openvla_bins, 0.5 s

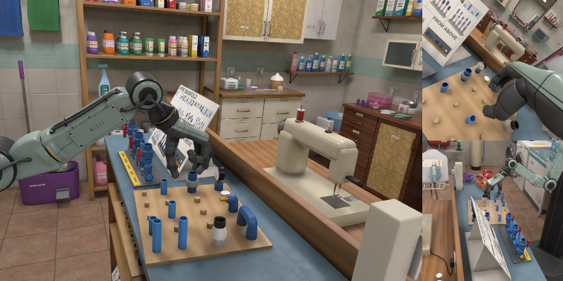R -66 78 877, -4 94 35, 82 -17 55, 48, tips 19 22 148, 31 90 150, 8 89 150, -13 49 79. Camera 500, 6 -95 -32

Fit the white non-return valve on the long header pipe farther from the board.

181 169 64 126 171 142 106 128 128 128 128 128 128 128 128 128 128 128 128
